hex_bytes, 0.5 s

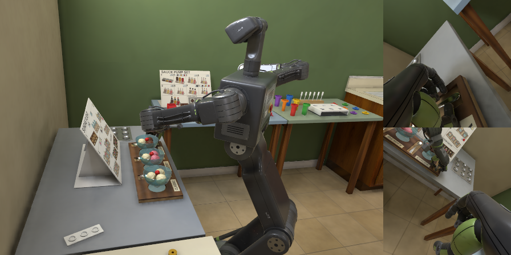R 222 487 1602, 0 100 0, -98 0 -20, 29, tips 15 16 125, 15 77 126, 6 43 74, -10 40 66, -22 39 59. L -155 705 1454, -19 98 3, 31 9 -95, 8, tips 17 -30 106, 18 -64 108, 6 -43 72, -10 -40 63, -21 -39 58. Base. Camera 722, 3 38 93, 100 -8 0

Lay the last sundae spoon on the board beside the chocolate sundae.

800800800800800800B3480080080080080080080080080080080080080080080082C7ED752800800800E4180D80F80580080080080480080F8028018137FC800811800800800
